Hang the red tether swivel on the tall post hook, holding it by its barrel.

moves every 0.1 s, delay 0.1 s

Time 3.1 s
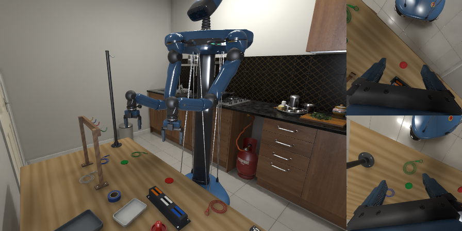C517 R428612544500600500596500471094e489578590 L499612487500600500596500471094e562560535

hold
B501501502
B505504509
B510508517
B515513525
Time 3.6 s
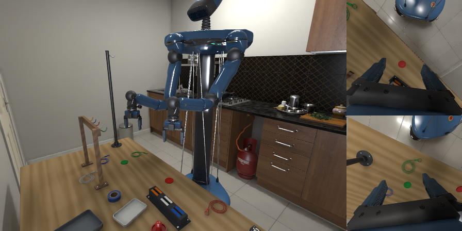C517 R429612540500600500596500473094e489578588 L501612484500600500596500473094e563560534

B520517532
B524520539
B526523545
B528526550
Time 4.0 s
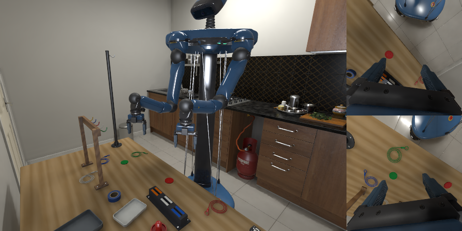C517 R443612515500600500599500484094e496578571 L520612467500600500599500484094e574560525

R501499501 B531528554
B532529557
B533530558
B533530557
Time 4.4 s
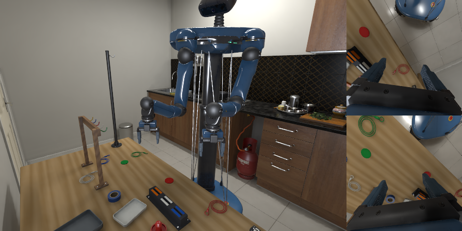C517 R468612479500600500600500501094e511578544 L552612445500600500600500501094e596560512

B532529556
B530527554
B529525550
B526523545
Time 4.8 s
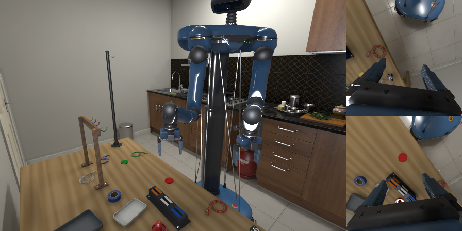C517 R500612448500600500598500518094e531578520 L589612429500600500598500518094e620560502

B522520539
B519516532
B515512525
B510509517
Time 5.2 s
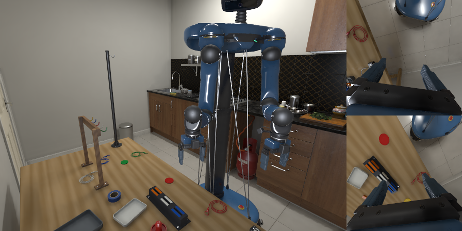C517 R524612431500600500596500529094e547578504 L614612422500600500596500529094e638560498

B505504509
hold
hold
hold
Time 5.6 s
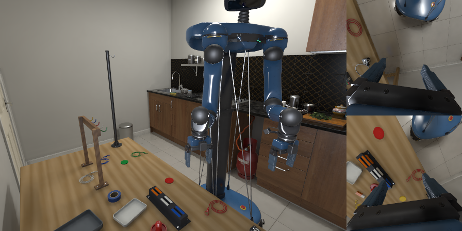C517 R529612428500600500595500531094e552578500 L619612421500600500595500531094e643560497

hold
hold
hold
hold
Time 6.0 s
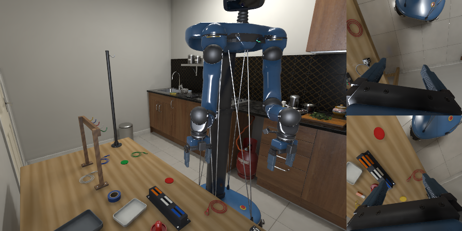C517 R528612428500600500595500531094e552578500 L619612421500600500595500531094e643560497

hold
R499501500500499500460
R501504498500491500460
R504509495500482500460
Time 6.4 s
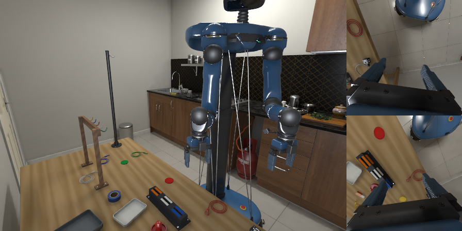C517 R528612428500600500594500533094e552578500 L619612421500600500595500531094e643560497

R506514491500472500500
R507517489501464499460
R507518489500461499460
R507518489500460499464
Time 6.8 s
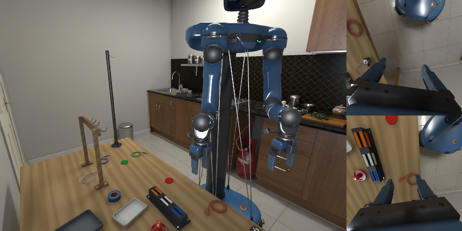C517 R531619424501600501569498572051e552577499 L619612421500600500595500531094e643560497

R507517490500459499500
R507516490500460499500
R507516489500460499500
R506516489500459499500
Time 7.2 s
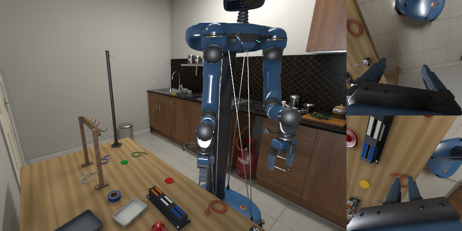C517 R534627419501600503514497599022e552577496 L619612421500600500595500531094e643560497

R506515490500459499500
R506514490499459498500
R505513490499460498500
R505512490500460499500
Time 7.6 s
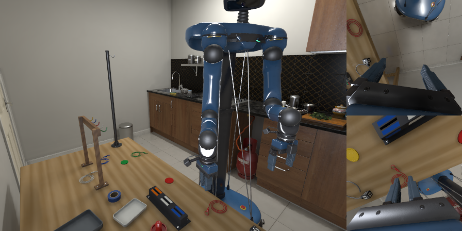C517 R537634414502600503452498588022e552575491 L619612421500600500595500531094e643560497

R505511491500461499500
R505511492500464498500
R503508493500473498500
R502504496500482499500
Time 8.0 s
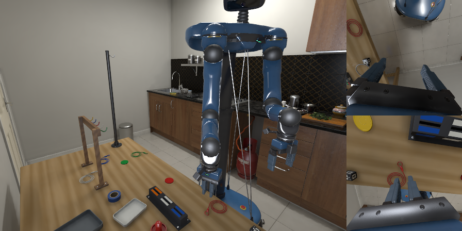C517 R539639410502600505412499548022e552574486 L619612421500600500595500531094e643560497

R501501499499491500500
R500500500499497500500
R500500500
hold
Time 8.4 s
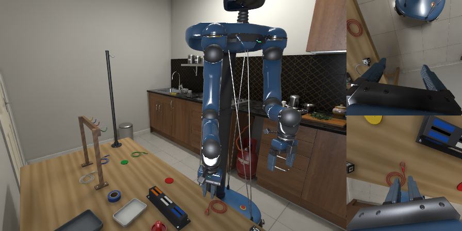C517 R539640410502600505407500537022e552573485 L619612421500600500595500531094e643560497

R500501500
R500508500500501500500
R501517501500502500500
R502525501500502500500
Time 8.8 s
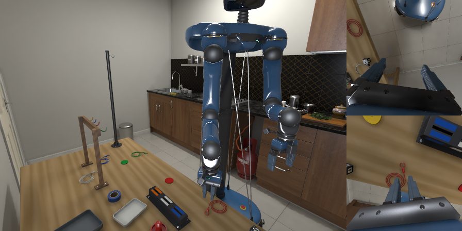C517 R539643409502600505407500538022e552573485 L619612421500600500595500531094e643560497

R502530500500503500500
R501527500
R500521501500501500500
R500515500
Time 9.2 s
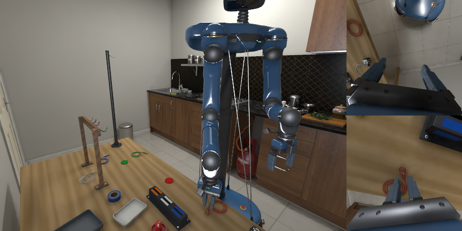C517 R540655410502600505409500541022e551572482 L619612421500600500595500531094e643560497

R500511500
hold
R500501500
hold
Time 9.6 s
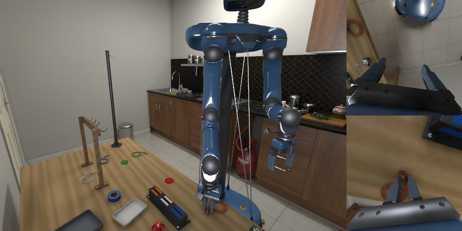C517 R540659410502600505409500541022e551571480 L619612421500600500595500531094e643560497

hold
hold
R500500501500500500478
hold
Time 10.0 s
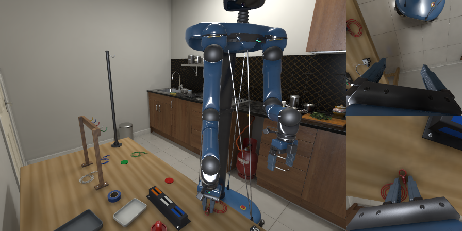C517 R540659410502600505409500541022e551571480 L619612421500600500595500531094e643560497

hold
hold
hold
hold
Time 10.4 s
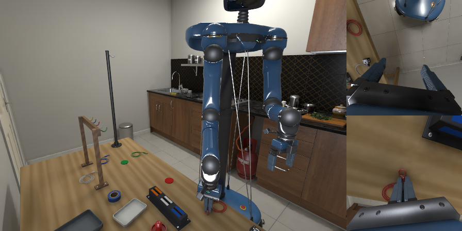C517 R540659410502600505409500541007e551571481 L619612421500600500595500531094e643560497

R500499499
R499489496498500500500
R499477492495500501500
R499464490492500501500
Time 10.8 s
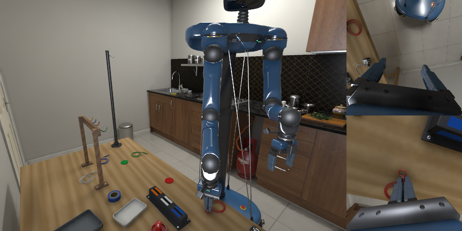C517 R539655408502600502409501541007e551572481 L619612421500600500595500531094e643560497

R499454489491501501500
R499449490490501501500
R499447491490500500500
R499446492490500500500
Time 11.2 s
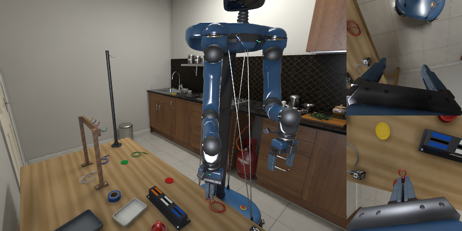C517 R539635404500599488409505541007e553575489 L619612421500600500595500531094e643560497

R500445492490500500500
R500445492489500499500
R500445491489499499500
R500445489489499499500
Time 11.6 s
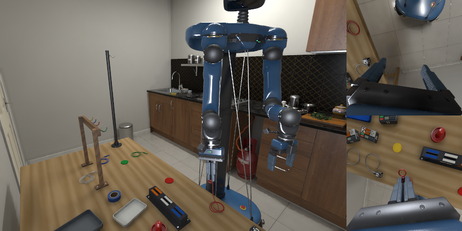C517 R539611400501596472409513540007e553576493 L619612421500600500595500531094e643560497

R500445487489499498500
R499446485489498498500
R498446482489498498500
R497448479489498498500
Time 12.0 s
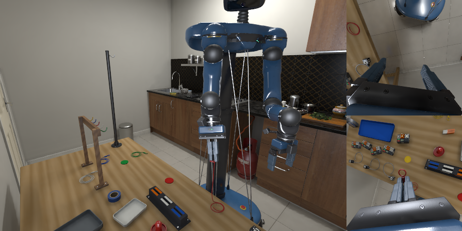C517 R539586394504590456409521535007e551575489 L619612421500600500595500531094e643560497

R496449476489497498500
R494450474490497498500
R491451474490497498500
R489452474491498498500
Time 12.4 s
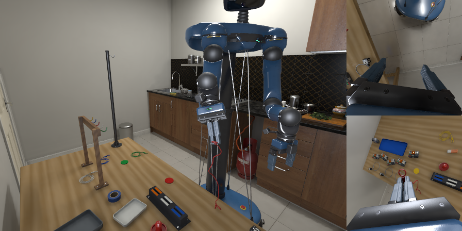C517 R536563383508581442408529527007e547569477 L619612421500600500595500531094e643560497

R488452474491498499500
R486452475492498499500
R484452476492498499500
R482452478493499499500
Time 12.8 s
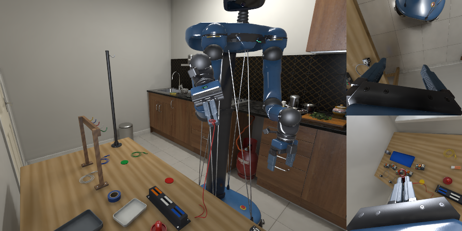C517 R530542372512573433408534520007e541560464 L619612421500600500595500531094e643560497

R481452481493499499500
R478451484494500500500
R476452486495500500500
R475452489495500500500
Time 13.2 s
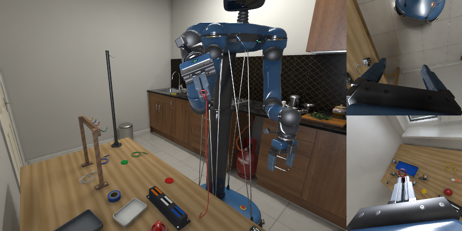C517 R521520363513566426408536516007e532547453 L619612421500600500595500531094e643560497

R474452492495501500500
R472452496496502501500
R471453499497503501500
R470454502498503501500
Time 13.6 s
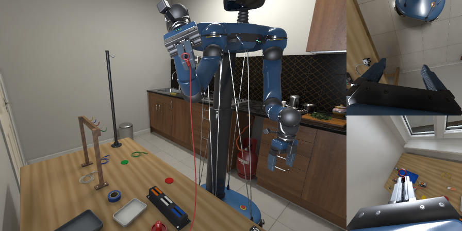C517 R509499360512562422408536515007e523532446 L619612421500600500595500531094e643560497

R469455505498503502500
R471459508499504502500
R474464509499504501500
R480472508499503501500
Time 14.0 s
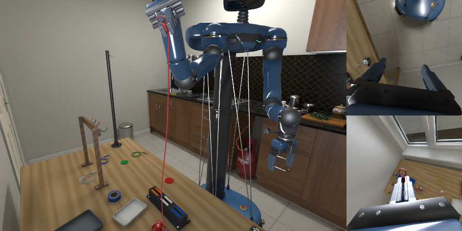C517 R496480363506560421408535519007e513516443 L619612421500600500595500531094e643560497

R487481507500502501500
R494491504
hold
hold
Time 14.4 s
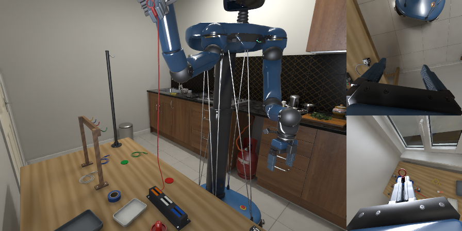C517 R491474365504560420408534521007e509509443 L619612421500600500595500531094e643560497

R500499500
R500499500
hold
hold
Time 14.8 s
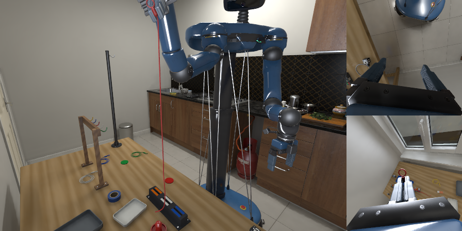C517 R491473365504560420408534521007e509509443 L619612421500600500595500531094e643560497

hold
hold
hold
hold
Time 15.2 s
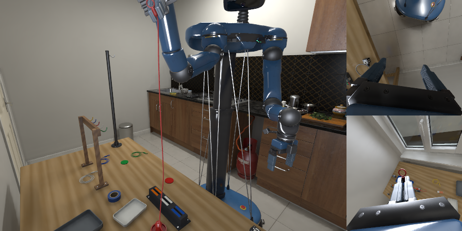C517 R491473365504560420408534521007e509509443 L619612421500600500595500531094e643560497

hold
hold
hold
hold
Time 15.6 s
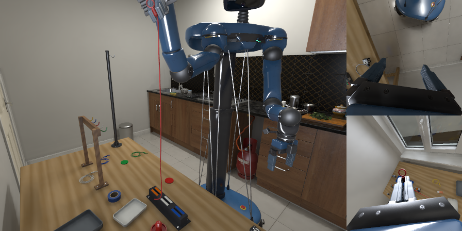C517 R491474365504560420408534521007e509509443 L619612421500600500595500531094e643560497

hold
hold
hold
hold
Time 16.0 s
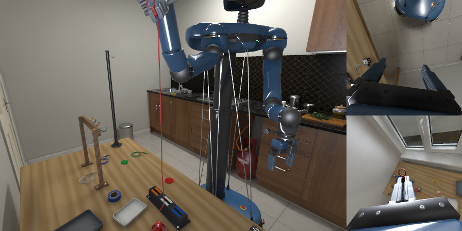C517 R491474365504560420408534521007e509509443 L619612421500600500595500531094e643560497

hold
hold
hold
hold
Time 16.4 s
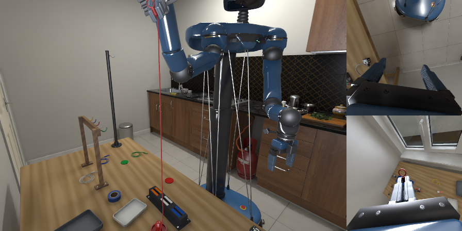C517 R491474365504560420408534521007e509509443 L619612421500600500595500531094e643560497

hold
hold
hold
hold
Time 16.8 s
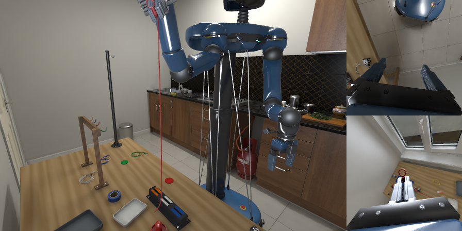C517 R491474365504560420408534521007e509509443 L619612421500600500595500531094e643560497

hold
hold
hold
hold
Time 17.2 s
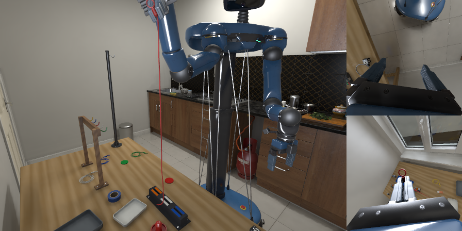C517 R491474365504560420408534521007e509509443 L619612421500600500595500531094e643560497

hold
hold
hold
hold
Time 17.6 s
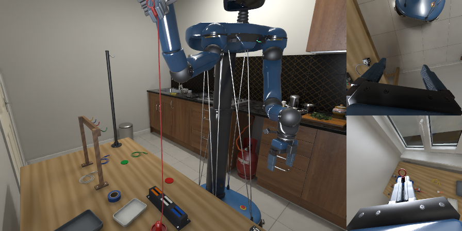C517 R491474365504560420408534521007e509509443 L619612421500600500595500531094e643560497

hold
hold
hold
hold
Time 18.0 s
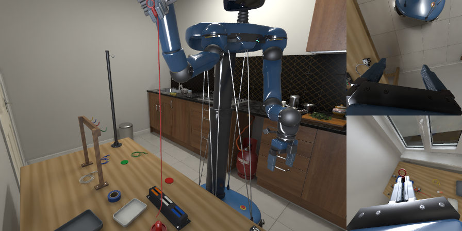C517 R491474365504560420408534521007e509509443 L619612421500600500595500531094e643560497

hold
hold
hold
hold
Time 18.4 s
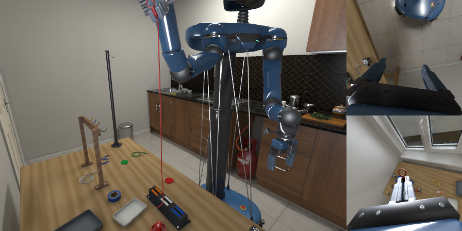C517 R491474365504560420408534521007e509509443 L619612421500600500595500531094e643560497

hold
hold
hold
hold
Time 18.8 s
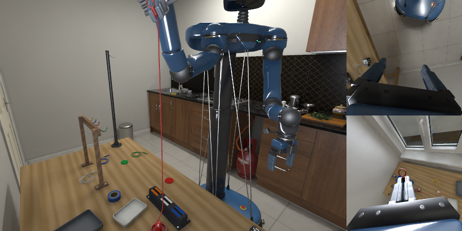C517 R491474365504560420408534521007e509509443 L619612421500600500595500531094e643560497

hold
hold
hold
hold
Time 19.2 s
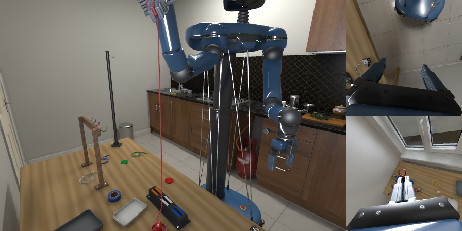C517 R491474365504560420408534521007e509509443 L619612421500600500595500531094e643560497

hold
hold
B496501494
B488504484
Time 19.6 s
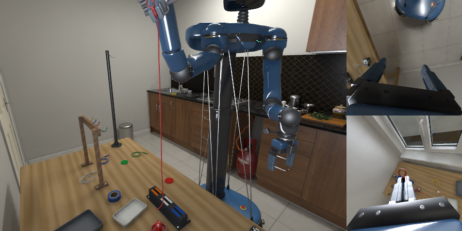C517 R490474365504560420408534521007e509509443 L619612421500600500595500531094e643560497

B479506472
B471509461
B464511451
B458514443
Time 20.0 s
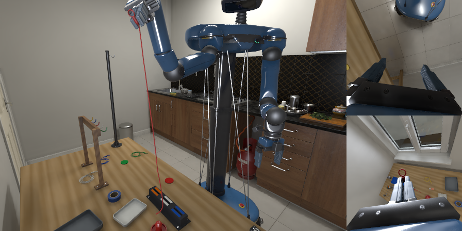C517 R472474387496561421411534531007e500509460 L605613430500600501598500521094e638560503

B453515436
B449517431
B447519427
B446520425
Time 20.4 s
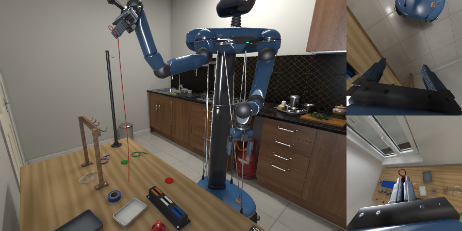C517 R442474441480560423419534548007e485509504 L581612456500600500600500501094e628560519

B446519424
B447518427
B450517430
B454515436
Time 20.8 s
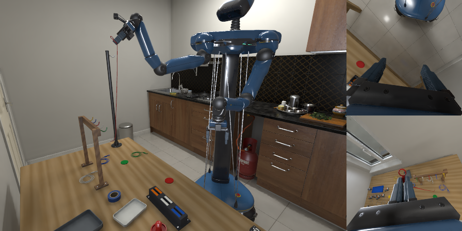C517 R422473507463560429432534565007e478509558 L561612489500600500598500478094e622560539

B459513443
B465512451
B472509462
B480506472
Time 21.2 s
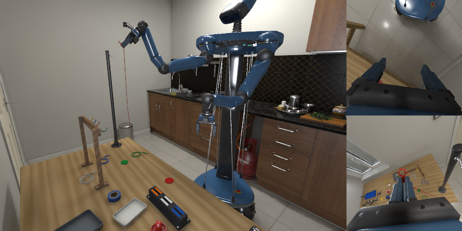C517 R418473556451560437444534575007e482509599 L552612515500600500592500462094e620560555

B488503483
hold
hold
hold
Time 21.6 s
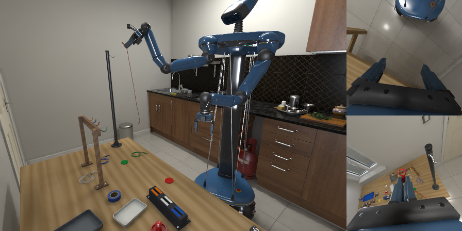C517 R418473568449560439447534578007e485509612 L550612522500600500591500458094e620560561

hold
hold
hold
hold
